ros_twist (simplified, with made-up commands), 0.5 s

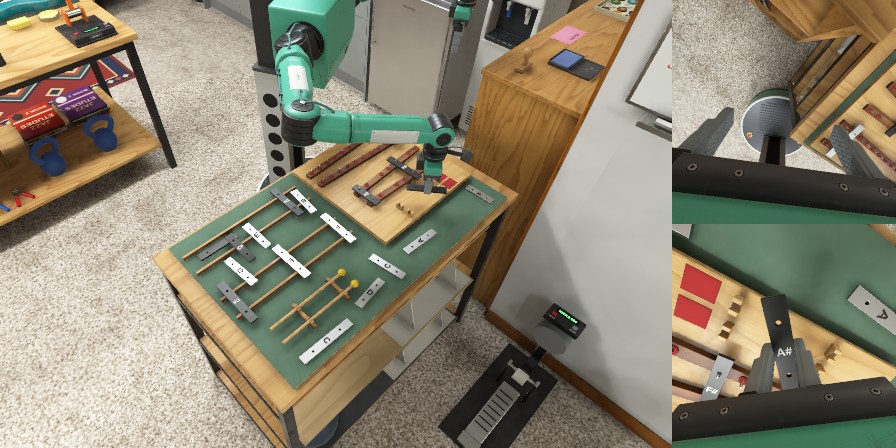R 583 -464 92, 0 -1 -100, 20 -98 1, 23. L 550 33 310, 0 0 -100, 0 -100 0, 110. Base. Camera 643 -1478 1054, -22 62 -76, 94 33 0

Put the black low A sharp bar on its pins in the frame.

right_twist: {linear: {x: -0.186, y: 0.064, z: -0.014}, angular: {x: 0.00, y: -0.01, z: -1.06}}
right_gripper: {position: 0.013}
left_twist: {linear: {x: 0.000, y: 0.000, z: 0.000}, angular: {x: 0.00, y: 0.00, z: 0.00}}
left_gripper: {position: 0.110}
cmd_vel: {linear: {x: 0.000, y: 0.000}, angular: {z: 0.000}}
